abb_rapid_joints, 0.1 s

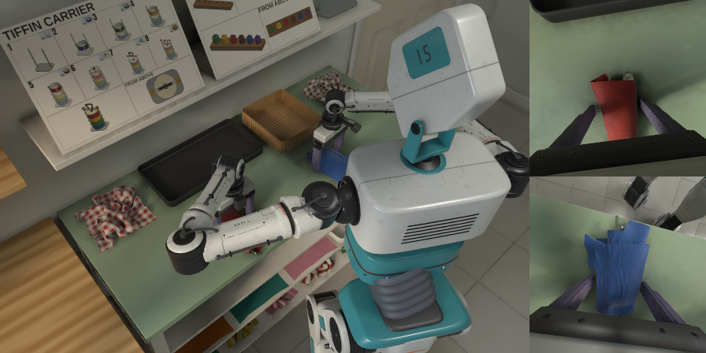R joints 86 -1 -97 68 -91 82 -145, 480 58 792, 0 0 -100, -57 82 0, 107. L joints 106 102 -118 131 79 -83 -121, 271 416 792, 0 0 -100, 49 -87 0, 105. Torso joints 289. Base. Camera -576 505 1942, 66 -14 -74, -21 -98 0
T_ROB_R: MoveAbsJ [86.4,-1.4,-96.9,68.0,-90.8,82.3,-144.8], vmax, fine, tool0;
T_ROB_R: g_MoveTo 106.8;
T_ROB_L: MoveAbsJ [105.8,102.4,-117.6,131.1,79.5,-83.2,-120.9], vmax, fine, tool0;
T_ROB_L: g_MoveTo 104.9;
Set_torso [288.6];
Set_base [0.0,0.0,0.0];

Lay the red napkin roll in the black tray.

T_ROB_R: MoveAbsJ [86.3,-1.0,-97.0,67.9,-90.8,82.3,-145.2], vmax, fine, tool0;
T_ROB_R: g_MoveTo 91.1;
T_ROB_L: MoveAbsJ [105.8,102.8,-117.3,131.0,79.6,-83.4,-121.4], vmax, fine, tool0;
T_ROB_L: g_MoveTo 93.0;
Set_base [0.1,-0.1,0.0];
